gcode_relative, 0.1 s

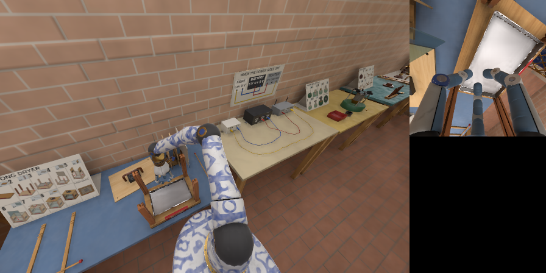R 531 119 844, -11 2 -99, -99 11 12, 23, tips 0 -20 147, 17 10 147, -17 10 146. Base. Camera 15 112 1617, 66 -35 -67, -47 -88 0

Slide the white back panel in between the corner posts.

G91 G1 X-7.0 Y2.7 Z25.6 A0.6 B-0.9 C-5.0 S22.8
